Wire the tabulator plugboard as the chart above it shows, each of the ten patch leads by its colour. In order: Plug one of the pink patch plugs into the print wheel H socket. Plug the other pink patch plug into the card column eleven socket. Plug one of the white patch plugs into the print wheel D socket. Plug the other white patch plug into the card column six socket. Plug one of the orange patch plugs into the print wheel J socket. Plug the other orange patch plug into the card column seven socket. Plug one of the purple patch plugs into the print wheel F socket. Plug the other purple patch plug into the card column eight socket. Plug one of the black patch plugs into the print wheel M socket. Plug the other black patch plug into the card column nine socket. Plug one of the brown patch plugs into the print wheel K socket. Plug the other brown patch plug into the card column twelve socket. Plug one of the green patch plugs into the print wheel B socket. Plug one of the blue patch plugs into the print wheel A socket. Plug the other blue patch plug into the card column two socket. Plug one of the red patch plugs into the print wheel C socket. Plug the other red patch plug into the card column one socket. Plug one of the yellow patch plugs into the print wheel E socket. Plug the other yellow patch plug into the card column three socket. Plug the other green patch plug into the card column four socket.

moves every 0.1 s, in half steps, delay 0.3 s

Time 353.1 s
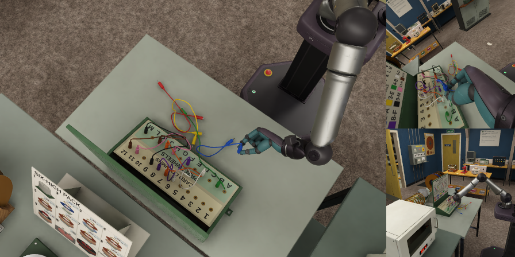C571 R538783325420551468476522595000t516537624i516558626m507545563r490543556l478542551e600700379

R473616446
R477596461
R483568476
R490544487
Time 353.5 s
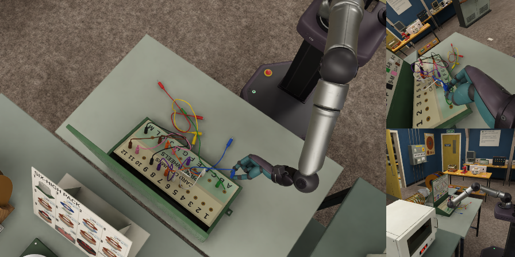C571 R534805311420551468476522595000t516537624i516558626m507545563r490543556l478542551e597726369

R495522495t502513496i502486495
R498510500t501509498i501491497
Rt501507498i501492497
Rm500500501r500499501l501500501
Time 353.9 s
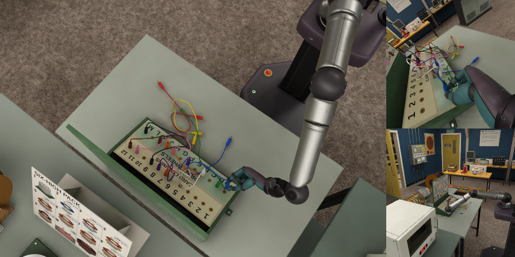C571 R531816306420551468476522595000t516537624i516558626m507545563r490543556l478542551e597738367

hold
hold
hold
hold
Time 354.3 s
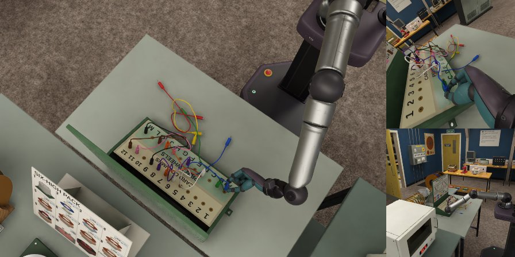C571 R531817306420551467475522594000t516536625i516558626m507545564r490543557l478542551e597739367

R497496504
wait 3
R500504502
R500510500i501493498m500500501r500500501l500499501
R500514498
R498512498
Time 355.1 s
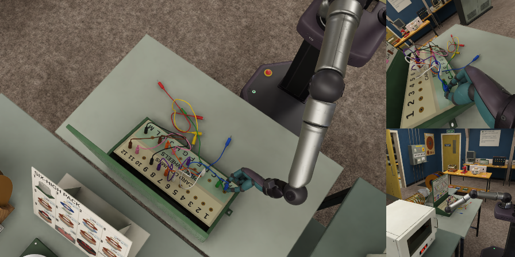C571 R531817306420551467475522594000t516536625i516558626m507545564r490542557l478542552e597738367

R498512498
R498510500
hold
R500502502
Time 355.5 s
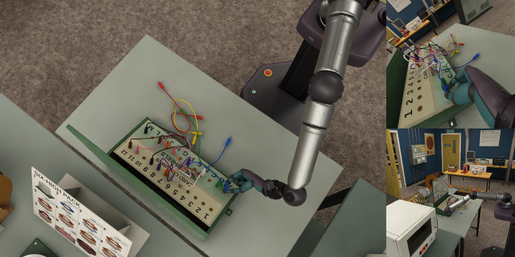C571 R530820305420551468476522594000t516536625i516558626m507545565r490542558l478541552e597742367

hold
hold
Rt500508497i501492497
Rt500509497i501490497
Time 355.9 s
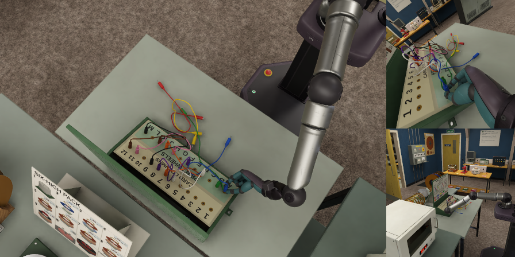C571 R530820305420551467476522594000t516537625i516558626m507545565r490542558l478541552e597743367

Rt500513496i502487496m500500499r499500499l500501499
R500502502t500515495i502485495
R500504500t501517494i503484494r500501498
R500508500502500500500m500500499
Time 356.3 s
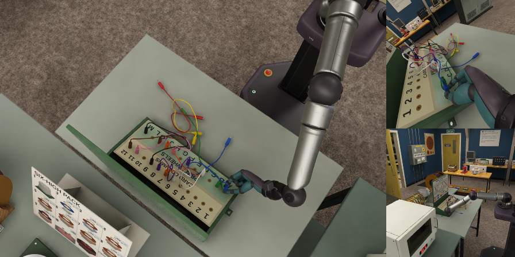C571 R530821305420551467475522594000t516537624i516558626m507545565r490542558l478541552e597743367

R498510498506502501500
R498512498506502501500
R498510498506502501500
R498506500
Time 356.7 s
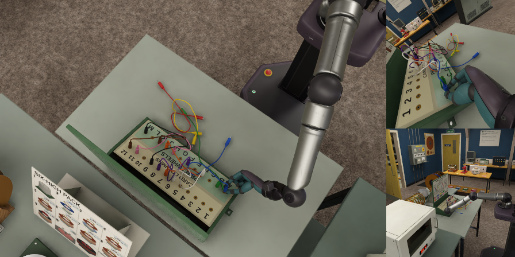C571 R530821305420551468476521595000t516537624i517558626m507545563r490543556l478542551e598745366

hold
hold
hold
R498506502t500519493i501481492
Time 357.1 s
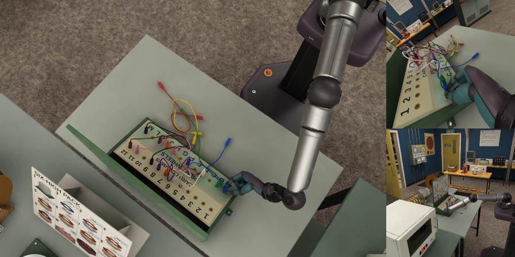C571 R531822304419551470477518595000t517537624i518558626m507545563r490543556l478542551e599750366

R498508502502500498500t501522491i503478490
R496510499504500499500
R492506497506502501500t502516493i503483493
R493506495t502508497i502489496
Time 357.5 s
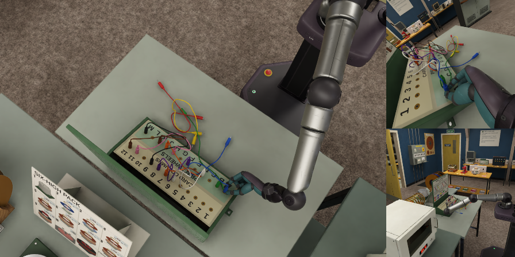C571 R531823304419552471477518596000t515541623i516554624m507545563r490543556l478542551e599751366

R493508495506502503500t501502499i501495498m499500502r500499502l501499501
R493510495506500503500t501500500i501496499m499499504r500499503l501499502
R492508499m500499504r500498504l501499503
R492508501502500500500m500499504e513564512
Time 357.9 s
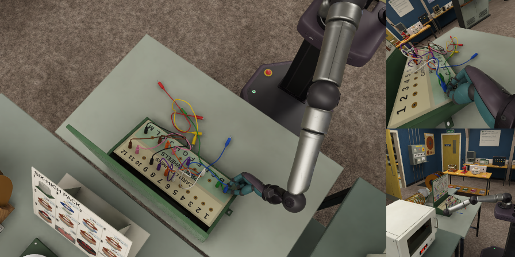C571 R531824304419552474478514596000t515544622i516554624m507545563r490543556l478542552e601758367

Rr500499502l500499502
hold
Rr500500501
hold
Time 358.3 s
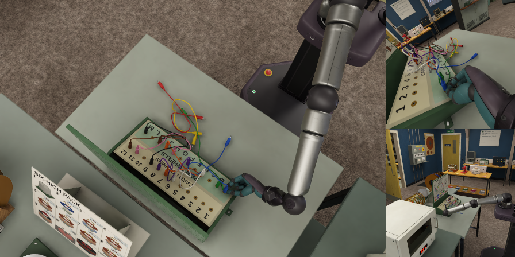C571 R531824303418552475478512597000t517545622i517556625m506543569r490541560l479540555e603767368

hold
R486500500494496499500t499498501i500495498m500500501r500500501l501500501
R487494506488496496500t499493502i500500499m500500502r500500502l501500502
R488492511488496496500t498488502i499505500m500500505r500499503l500500502
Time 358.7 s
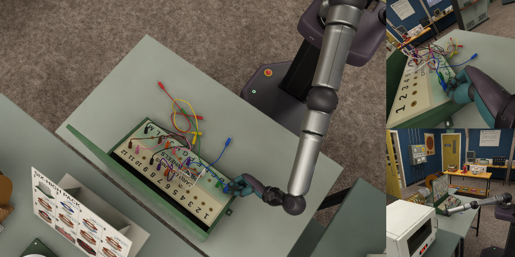C571 R531824303418552475478512597000t517545622i517556625m506543569r490541561l478540555e603769368

R488492511t499486503i499507501m500499503r500499503l500500502
R493490507t500485503i499507501m500500502r500500502l500500502
R495488505t501486503m500500501r500500502
R499478510494498499500t500490502i500501500
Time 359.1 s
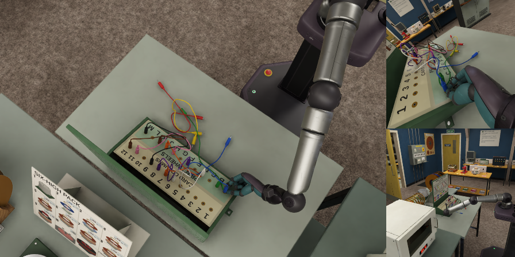C571 R530824304419552471477517596000t514540622i516560625m506543573r490540564l478540558e600753366

R502464514490498499500t500496501
R506458517t500502500
R506460517t500504499
R504472513t500504499
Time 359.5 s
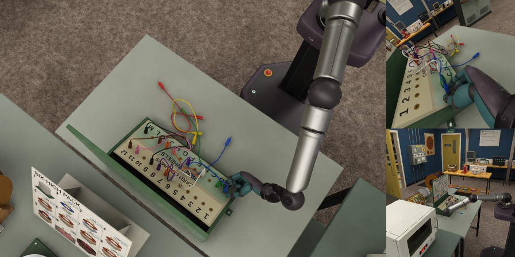C571 R530821304420551469476519595012t515526625i515563625m506543574r490540566l479540559e599746366

hold
hold
hold
hold
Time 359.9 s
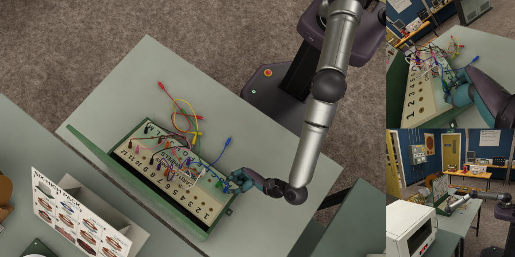C571 R531816306420551468476521595008t515530624i516563625m506543574r490540566l479540559e598737367

R498496502t500501500i500499500
R496494499t500505499i500495499m500500499r500500499l500500499
Rt499504500i500496500m500501500r499500500l500499501
Rt499504500i500496500
R497498504t500503501i500497501m500500501
Rt500504500i500496500
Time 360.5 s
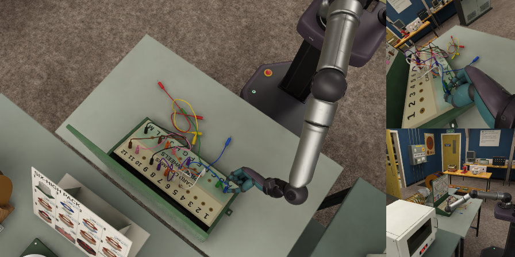C571 R530816306420551468476521595004t515533624i516560625m506543574r490540566l479540559e598737367

Rt500505500i500495500
Rt500505500i501494500
Rt501503499i501497499
Rt501509497i502490497m500500498r500501498l501501498
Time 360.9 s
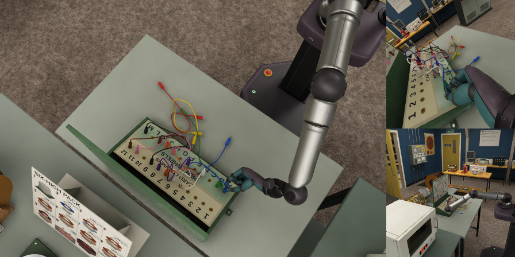C571 R530815306420551468476521595000t515537625i516556626m506544574r490540566l478539560e598737367

Rt501512496i502488496m500500497r501500497
R500500502m500500497l501501497
R502504502t501511497m500500497r500500497
R504508501502500500500m500500497r500500497l500500498
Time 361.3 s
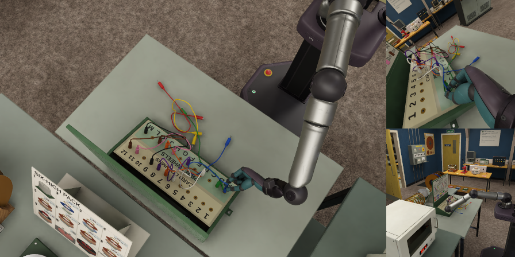C571 R530815306420551468476521595000t515538625i517555626m506544573r490540565l479539559e598737367

R504514499506500501500m500500497r500500497l500500498
R503518496510502501500
R499522494512502502500m500500497r500500497l500501498
R497526494514504502500
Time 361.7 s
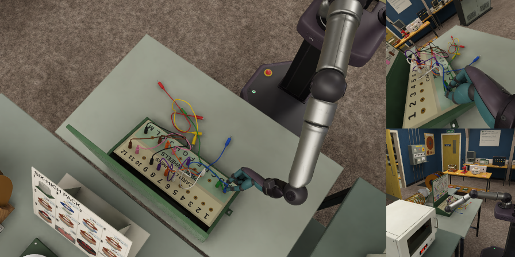C571 R530816306420551468476521595000t516538625i517554626m506544569r490540562l479540556e598739367

R497528492514504500500m500500497r500501498l500501498
R497532492512502500500
R497532496
R496532497506500497500m500501498r499501499l500501499
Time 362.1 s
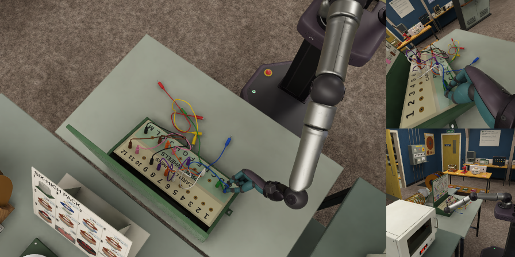C571 R531817305418551473477514596000t518538625i517555626m506544566r490540559l479541554e600749366

hold
hold
hold
hold
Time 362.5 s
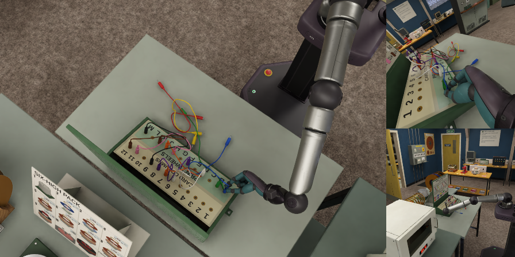C571 R531818305417551477479509597000t519541624i517557627m506544564r490541558l478542552e602758366

hold
R494510503493496495500
R494498511485494494500r500501499
R496492514485494494500
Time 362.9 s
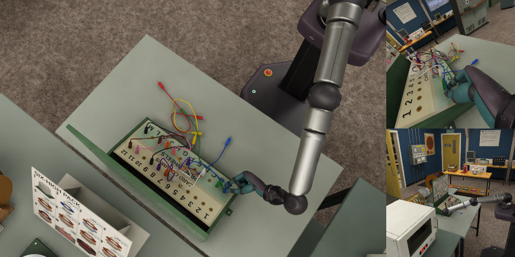C571 R531818305417551478479509597000t519541624i517558627m506545563r490542557l478542552e602759367

R496492514489496494500
Rt498507497i501489496m500500501r500500501l501499500
Rt498501499i500497498m500500502l501498502
Rt499493499i499506499m500499507r500498506l501498506
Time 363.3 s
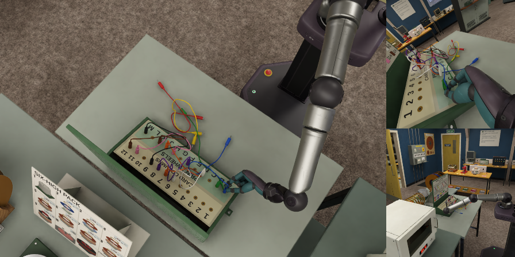C571 R531818305419551473477515596000t517539625i516556627m506545563r490542557l478542552e599745366

Rt499491499i499509499m500499509r500499505l500499504
Rt499491500i499510500
Rt499495500i499506500m500500504r500500502l500500502
Rt500499500i500502500r500500502
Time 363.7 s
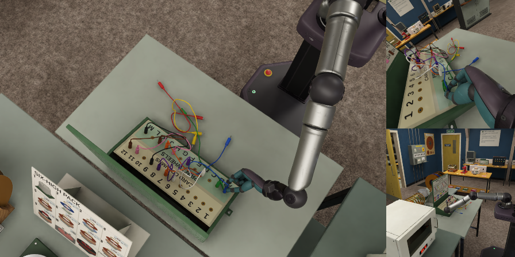C571 R530817306419552471477517596001t516535624i516558625m507544568r490541560l479540556e598742366

Rr500500502
Rr500500502l500500501
hold
hold
R511492508r500499501l501499501
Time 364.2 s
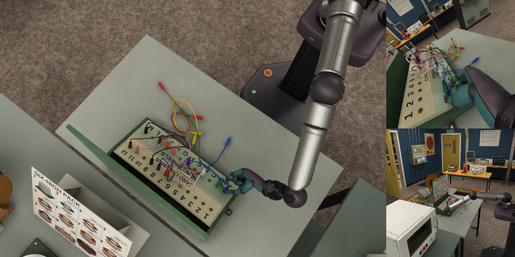C571 R530817306419552471477517596010t515529624i515565625m507544574r490541565l478540559e598742366

R522486513
R540474532504496497500
R552464551512490489500
R547460573528478475500
R533466585542468461500
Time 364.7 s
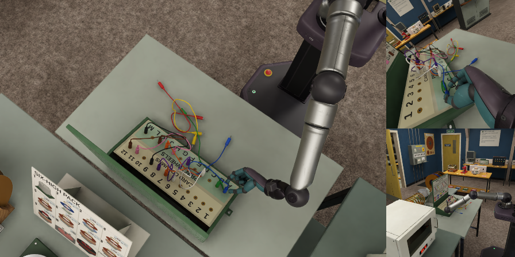C571 R534816307420552471476516596010t515529624i515565625m507544574r490540566l479539560e599737366

R514478591551458452500
R502490591556452447500
R490500591554446447500e443418565
R480510590554444447500e439434566
